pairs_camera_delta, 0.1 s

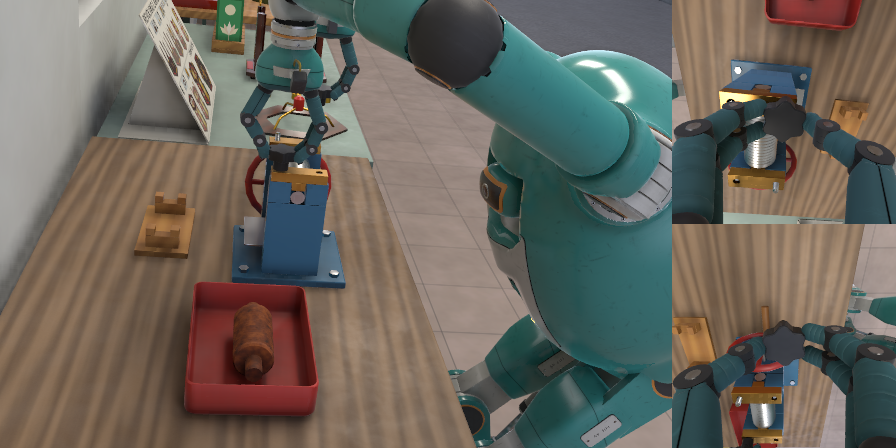R -26 -229 1287, -13 89 43, 98 5 19, 30, tips 0 -24 144, 12 23 145, -12 23 146. L -75 -104 1069, -12 90 43, -98 -4 -19, 30, tips 0 24 145, 12 -23 146, -12 -23 146. Base. Camera 590, 12 -89 -44

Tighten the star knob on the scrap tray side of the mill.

R: position x=+0 y=+0 z=+0 grip=-15 thumb thumb_x=+0 thumb_y=+29 thumb_z=-12 index index_x=+0 index_y=-26 index_z=-11 middle middle_x=+0 middle_y=-24 middle_z=-9 | L: position x=+0 y=+0 z=+0 rotation rx=-3.6 ry=+26.4 rz=+13.0 grip=-15 thumb thumb_x=+0 thumb_y=-24 thumb_z=-10 index index_x=+0 index_y=+17 index_z=-6 middle middle_x=+0 middle_y=+18 middle_z=-6 | base forward=+0 left=+0 turn_left=+0.0
